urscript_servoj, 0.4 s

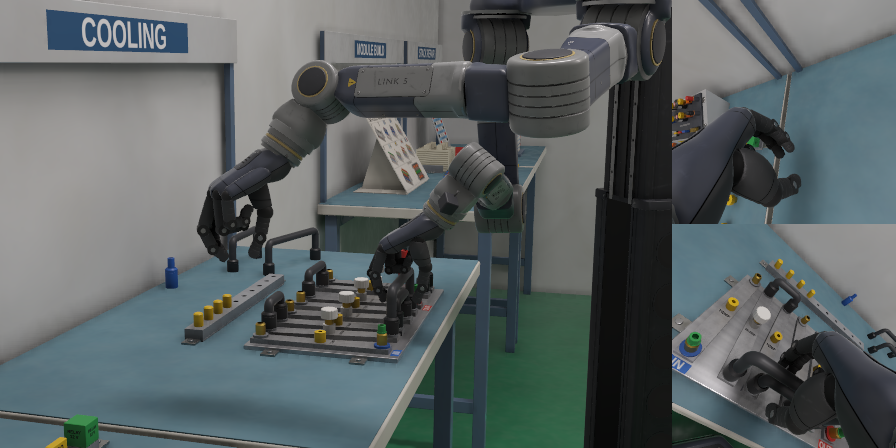R joints -86 8 28 100 -43 -102 77, 332 6 70, 0 -2 -100, 87 -50 1, 38, tips 14 20 125, 24 73 125, 7 73 125, -10 40 66, -22 39 59. L joints 40 78 -90 81 52 -61 48, 623 188 196, 0 0 -100, -100 1 0, 26, tips 15 -26 124, 24 -67 126, 7 -68 126, -9 -40 65, -22 -38 59. Torso joints 670. Base. Camera 788 1360 440, -24 -95 -18, -97 25 0
servoj([-1.5094, 0.1413, 0.4871, 1.7386, -0.7447, -1.7877, 1.3494]) # right
rq_move(154) # right
set_thumb([0.014, 0.020, 0.125]) # right
set_index([0.024, 0.073, 0.125]) # right
set_middle([0.007, 0.073, 0.125]) # right
set_ring([-0.010, 0.040, 0.066]) # right
set_little([-0.022, 0.039, 0.059]) # right
servoj([0.6934, 1.3653, -1.5682, 1.4060, 0.8989, -1.0675, 0.8353]) # left
rq_move(185) # left
set_thumb([0.015, -0.026, 0.124]) # left
set_index([0.024, -0.067, 0.126]) # left
set_middle([0.007, -0.068, 0.126]) # left
set_ring([-0.009, -0.040, 0.065]) # left
set_little([-0.022, -0.038, 0.059]) # left
set_torso([0.670])
set_base([0.000, 0.000, 0.0000])

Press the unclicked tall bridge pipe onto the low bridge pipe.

servoj([-1.5092, 0.0818, 0.4811, 1.8724, -0.7260, -1.8466, 1.3097]) # right
rq_move(153) # right
set_thumb([0.015, 0.020, 0.125]) # right
set_index([0.024, 0.074, 0.125]) # right
set_ring([-0.010, 0.040, 0.068]) # right
set_little([-0.021, 0.039, 0.060]) # right
servoj([0.6969, 1.3657, -1.5681, 1.4106, 0.8980, -1.0680, 0.8367]) # left
set_thumb([0.015, -0.027, 0.124]) # left
set_middle([0.007, -0.068, 0.125]) # left
set_little([-0.021, -0.038, 0.059]) # left
set_base([0.000, 0.000, 0.0001])
